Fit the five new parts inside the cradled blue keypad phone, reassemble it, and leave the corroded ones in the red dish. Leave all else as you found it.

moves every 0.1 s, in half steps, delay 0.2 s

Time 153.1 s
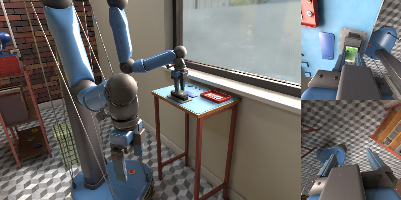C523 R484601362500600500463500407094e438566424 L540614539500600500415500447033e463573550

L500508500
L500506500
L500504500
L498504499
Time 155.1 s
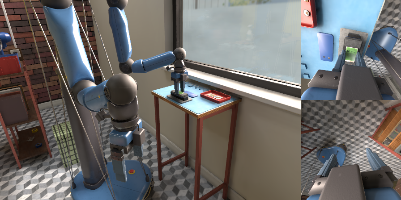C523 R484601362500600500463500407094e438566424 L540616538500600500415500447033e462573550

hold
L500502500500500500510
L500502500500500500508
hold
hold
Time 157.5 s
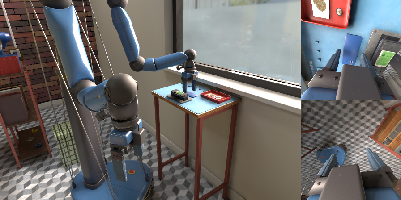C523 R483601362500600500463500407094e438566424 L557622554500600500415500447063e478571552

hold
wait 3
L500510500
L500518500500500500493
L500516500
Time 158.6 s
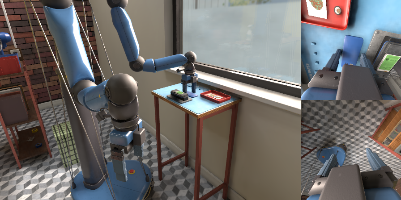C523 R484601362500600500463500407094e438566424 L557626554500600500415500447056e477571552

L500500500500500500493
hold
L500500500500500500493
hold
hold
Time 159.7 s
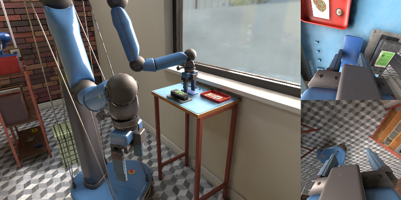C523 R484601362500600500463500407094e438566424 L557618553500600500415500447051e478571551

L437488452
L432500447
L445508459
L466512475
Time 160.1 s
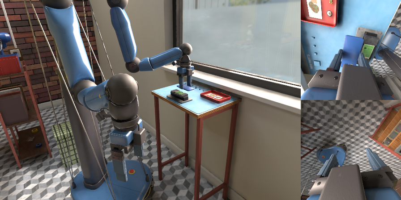C523 R484601362500600500463500407094e438566424 L546612545500600500415500447051e466572550

L484510489
L497504497
hold
hold
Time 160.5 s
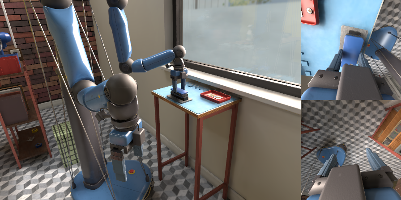C523 R484601362500600500463500407094e438566424 L539614540500600500415500447051e462573551

L500504500
L500508500
L500508500
L500506500
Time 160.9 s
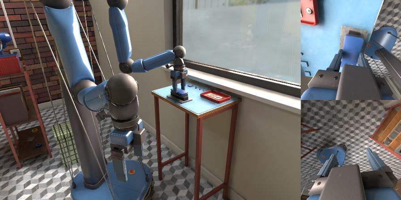C523 R483601362500600500463500407094e438566424 L539615540500600500415500447051e462573551

L500506500
L500506500
hold
hold
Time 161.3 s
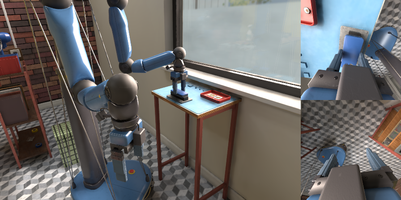C523 R484601362500600500463500407094e438566424 L539616540500600500415500447051e462573551

L498510501
L496516501
L494524500
L493530502
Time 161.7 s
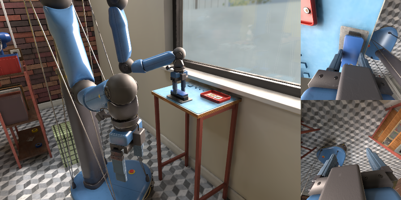C523 R483601362500600500463500407094e438566424 L539616540501600500415501447051e461573551

L491532502
L491534502
hold
hold
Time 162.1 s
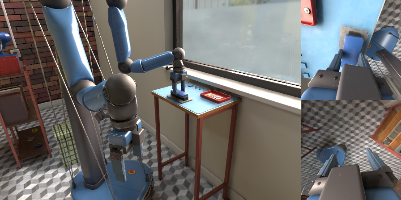C523 R483601362500600500463500407094e438566424 L539617540502600500415501447051e461573551

L494522500
L498512501
L498504501
L500498500
L500496500
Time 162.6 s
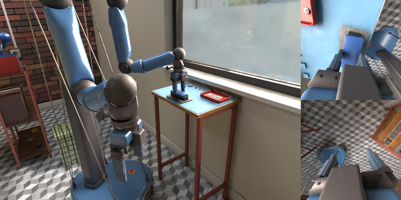C523 R483601362500600500463500407094e438566424 L539617540501600500415501447051e461573551

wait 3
L500496500499500502510
L500496500499500502508
hold
hold
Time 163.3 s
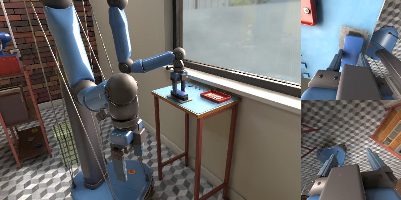C523 R484601362500600500463500407094e438566424 L539617540501600500415501447051e461573551

hold
hold
hold
hold
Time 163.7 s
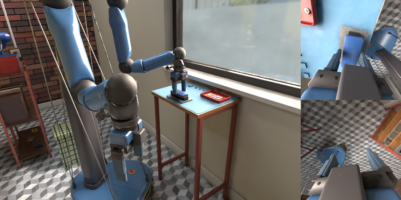C523 R484601362500600500463500407094e438566424 L539616540500600500415500447059e462573551

L499488502
L498474506500500500521
L492464521
L486462540
L479476565
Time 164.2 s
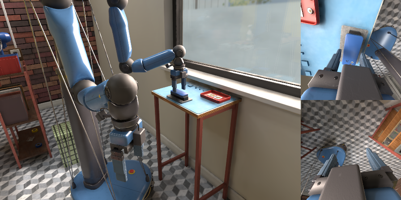C523 R484601362500600500463500407094e438566424 L539611542500600500415500447059e462573551

L473492586
L471498592
L473500584
L482500561
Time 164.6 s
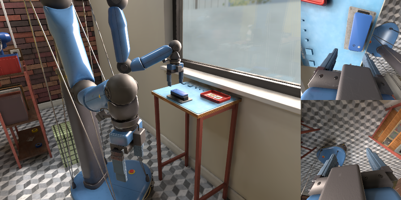C523 R484601362500600500463500407094e438566424 L533608559500600499415500447080e457573551

L489500538
L495500517
hold
hold
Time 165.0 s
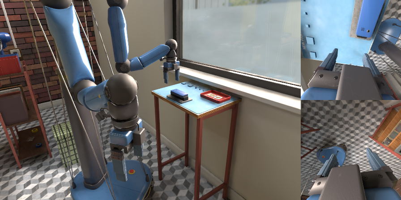C523 R484601362500600500463500407094e438566424 L531608568500600499415500447080e456573551

hold
hold
hold
hold
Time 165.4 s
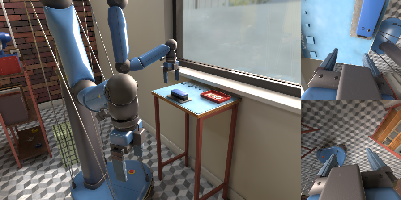C523 R484601362500600500463500407094e438566424 L531608568500600500415500447080e456573551

hold
hold
hold
hold
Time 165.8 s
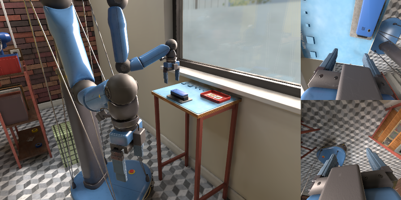C523 R484601362500600500463500407094e438566424 L531608568500600500415500447080e456573551

done
